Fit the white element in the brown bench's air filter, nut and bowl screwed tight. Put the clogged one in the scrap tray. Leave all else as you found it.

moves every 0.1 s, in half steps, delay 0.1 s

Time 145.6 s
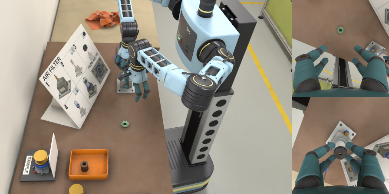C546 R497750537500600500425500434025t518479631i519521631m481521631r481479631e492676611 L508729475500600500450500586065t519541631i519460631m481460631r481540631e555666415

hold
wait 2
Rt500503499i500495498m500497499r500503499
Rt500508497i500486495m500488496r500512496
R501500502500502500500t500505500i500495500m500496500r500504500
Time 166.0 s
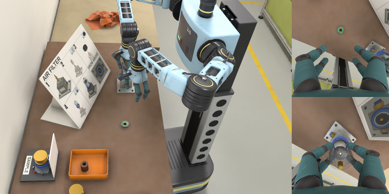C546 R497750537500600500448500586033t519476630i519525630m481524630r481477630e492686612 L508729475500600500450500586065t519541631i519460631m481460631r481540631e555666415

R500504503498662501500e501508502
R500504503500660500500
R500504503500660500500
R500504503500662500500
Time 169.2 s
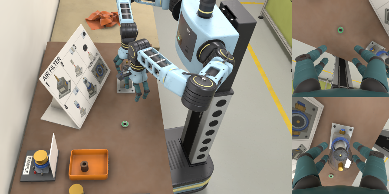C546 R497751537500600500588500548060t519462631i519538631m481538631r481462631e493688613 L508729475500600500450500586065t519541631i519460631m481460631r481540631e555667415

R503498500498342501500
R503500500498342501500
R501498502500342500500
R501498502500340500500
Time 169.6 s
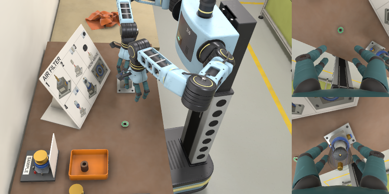C546 R497751537500600500520500598060t519462631i519538631m481538631r481462631e492687613 L508729475500600500450500586065t519541631i519460631m481460631r481540631e555667415

R501498502500340500500
R501500502498340501500e500490500
R503500500498340501500
R503500500498342501500
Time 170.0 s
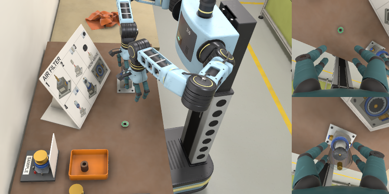C546 R497751537500600500437500577060t519462631i519538631m481538631r481462631e492686613 L508729475500600500450500586065t519541631i519460631m481460631r481540631e555667415

R503498500500342500500
R501498502500342500500t500501500i500498500m500498500r500501500
R501498502500340500500i500499500m500499500e499490498
R501498502500340500500t500503500i500497500m500496500r500504500
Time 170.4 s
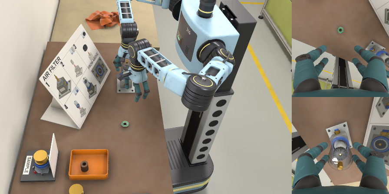C546 R497751537500600500400500501059t519462631i519538631m481538631r481462631e492685612 L508729475500600500450500586065t519541631i519460631m481460631r481540631e555666415

R501500502500340500500t500507499i500490499m500490499r500510499
R501500502500342500500t500504500i500495500m500495500r500504500
R501500502500342500500t500504499i500494499m500494499r500506499
R501498502500348500500t500512498i500483496m500483496r500517496
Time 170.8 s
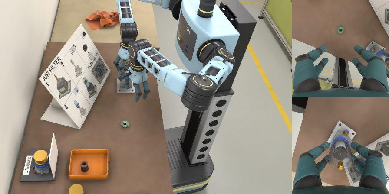C546 R497751537500600500435500424047t519468631i519531631m481532631r481468631e492684612 L508729475500600500450500586065t519541631i519460631m481460631r481540631e555666415

R503498500500388500500t500501500i500501500m500501500r500501500
Rm500504501r500497501
Rt500494501i500506501m500507501r500492501
Ri500503501m500504501r500495501
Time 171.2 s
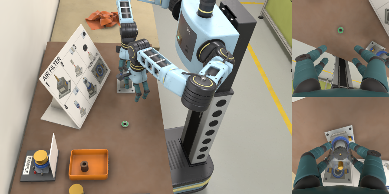C546 R497751537500600500488500401044t519470631i519530631m481530631r481471631e492684612 L508729475500600500450500586065t519541631i519460631m481460631r481540631e555666415

Rt500499500r500498500
hold
Ri500499500m500499500r500501500
Rt500506499i500490498m500490498r500510498
Rt500504500i500495500m500495500r500505500
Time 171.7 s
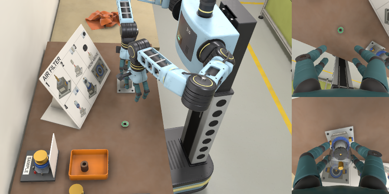C546 R497751537500600500490500401045t519469631i519531631m481531631r481470631e492684612 L508729475500600500450500586065t519541631i519460631m481460631r481540631e555666415

R501500502498502501500t500504500i500496500m500496500r500504500
R501500502498504501500t500502500i500495499m500495499r500505499
R501500502500508500500t500510497i500482495m500483495r500517495
R501500502500516500500t500519494i500470488m500470488r500530488e500496497
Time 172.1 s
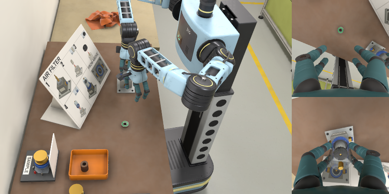C546 R497751537500600500488500401036t519474630i519526631m481526630r481475630e492684612 L508729475500600500450500586065t519541631i519460631m481460631r481540631e555666415

R501498502500556500500t500522492i500464484m500464484r500535484
R501498502500600500500i500465484
R501498502500634500500i500466484m500467485
R503498503500650500500t499519493i500468485m500469486r500533485e500504500
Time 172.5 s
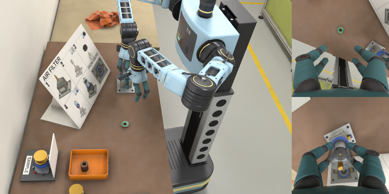C546 R497751537500600500447500415032t520476629i519524630m481523630r481476630e492684612 L508729475500600500450500586065t519541631i519460631m481460631r481540631e555666415

R503498503500656500500t499518494i500468486m500470487r500532486
R501498502500658500500i500469486
R501498502500660500500
R501498502500660500500t499517494m500471487r500531486e500502503
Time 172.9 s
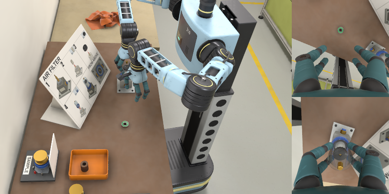C546 R497751537500600500401500485032t519476630i519524630m481524630r481476630e492685612 L508729475500600500450500586065t519541631i519460631m481460631r481540631e555666415

R501498502500660500500
R501498502500660500500
R501498502500660500500
R501498502500660500500
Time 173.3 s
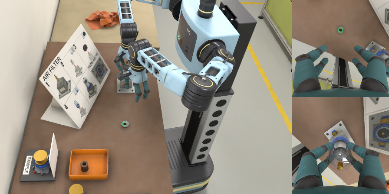C546 R497751537500600500425500566032t519476629i519524630m481524630r481476630e492686612 L508729475500600500450500586065t519541631i519460631m481460631r481540631e555667415

R501498502500658500500e500504497
R501498502500658500500
R501498502500658500500
R501498502500660500500
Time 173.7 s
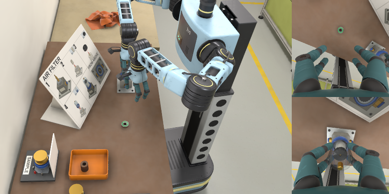C546 R497751537501600500503500600032t519476629i519524630m481524630r481476630e492687613 L508729475500600500450500586065t519541631i519460631m481460631r481540631e555666415

R501498502501660502500
R501498502501660502500e500504503
R501498502500660500500
R500498503500660500500
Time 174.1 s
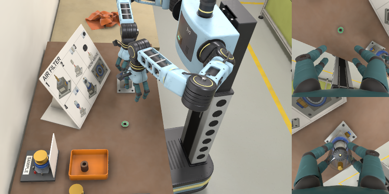C546 R497751537500600500579500561032t519476629i519524630m481524630r481476630e493688613 L508729475500600500450500586065t519541631i519460631m481460631r481540631e555666415

R500498503500660500500
R500498503500658500500e500506497
R500498503500658500500
R500498503500660500500
